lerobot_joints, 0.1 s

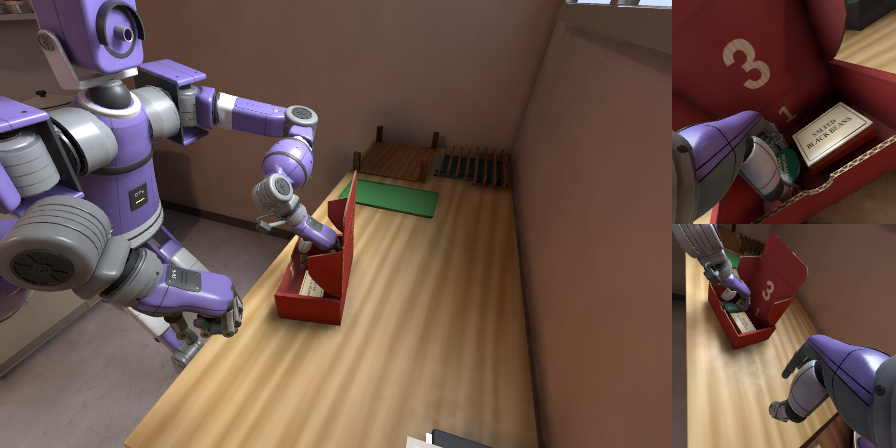R joints 108 73 -72 111 92 -67 -4, 488 -262 993, -7 -6 -100, 75 66 -9, 25, tips 15 19 124, 15 74 126, 6 44 74, -10 40 66. L joints 103 31 -97 111 35 -85 98, 513 59 839, 0 0 -100, -98 -19 0, 52, tips 16 -11 124, 21 -77 125, 4 -79 126, -13 -71 122. Torso joints 402. Base. Camera 756 -445 1372, -30 75 -59, 93 36 -2
{"right_j1.pos": 108.2, "right_j2.pos": 72.9, "right_j3.pos": -71.7, "right_j4.pos": 111.2, "right_j5.pos": 92.2, "right_j6.pos": -67.0, "right_j7.pos": -3.7, "right_grip.pos": 26, "right_thumb_x.pos": 15.1, "right_thumb_y.pos": 19.1, "right_thumb_z.pos": 124.3, "right_index_x.pos": 15.2, "right_index_y.pos": 74.3, "right_index_z.pos": 125.6, "right_middle_x.pos": 6.5, "right_middle_y.pos": 43.6, "right_middle_z.pos": 74.0, "right_ring_x.pos": -10.0, "right_ring_y.pos": 40.3, "right_ring_z.pos": 66.0, "left_j1.pos": 103.2, "left_j2.pos": 31.4, "left_j3.pos": -96.6, "left_j4.pos": 111.5, "left_j5.pos": 35.3, "left_j6.pos": -85.2, "left_j7.pos": 97.7, "left_grip.pos": 54, "left_thumb_x.pos": 15.5, "left_thumb_y.pos": -10.7, "left_thumb_z.pos": 124.4, "left_index_x.pos": 21.3, "left_index_y.pos": -77.2, "left_index_z.pos": 125.3, "left_middle_x.pos": 4.1, "left_middle_y.pos": -78.5, "left_middle_z.pos": 125.6, "left_ring_x.pos": -12.6, "left_ring_y.pos": -70.9, "left_ring_z.pos": 121.7, "t1.pos": 401.6, "forward.pos": 0.0, "left.pos": 0.0, "turn_left.pos": 0.0}

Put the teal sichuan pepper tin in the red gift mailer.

{"right_j1.pos": 108.1, "right_j2.pos": 72.9, "right_j3.pos": -71.7, "right_j4.pos": 111.1, "right_j5.pos": 92.2, "right_j6.pos": -66.9, "right_j7.pos": -3.7, "right_grip.pos": 26, "right_thumb_x.pos": 15.2, "right_thumb_y.pos": 19.0, "right_thumb_z.pos": 124.8, "right_index_x.pos": 15.2, "right_index_y.pos": 74.4, "right_index_z.pos": 125.6, "right_middle_x.pos": 6.4, "right_middle_y.pos": 43.7, "right_middle_z.pos": 74.1, "right_ring_x.pos": -10.0, "right_ring_y.pos": 40.3, "right_ring_z.pos": 66.1, "left_j1.pos": 103.2, "left_j2.pos": 31.4, "left_j3.pos": -96.6, "left_j4.pos": 111.5, "left_j5.pos": 35.3, "left_j6.pos": -85.2, "left_j7.pos": 97.7, "left_grip.pos": 59, "left_thumb_x.pos": 15.6, "left_thumb_y.pos": -9.3, "left_thumb_z.pos": 124.4, "left_index_x.pos": 21.4, "left_index_y.pos": -80.2, "left_index_z.pos": 125.3, "left_middle_x.pos": 4.1, "left_middle_y.pos": -81.5, "left_middle_z.pos": 125.6, "left_ring_x.pos": -12.6, "left_ring_y.pos": -73.2, "left_ring_z.pos": 121.7, "t1.pos": 401.7, "forward.pos": 0.0, "left.pos": 0.0, "turn_left.pos": 0.0}
